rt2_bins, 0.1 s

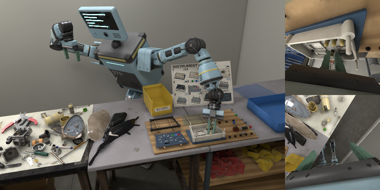R 393 -179 376, 0 0 -100, 0 -100 0, 110. L 277 763 46, 61 16 -77, -26 97 0, 15. Base. Camera 1243 1065 792, -70 -55 -46, -59 81 -7

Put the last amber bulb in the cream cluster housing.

0 128 128 128 128 128 128 0 128 128 132 128 128 128 219 128 128 128
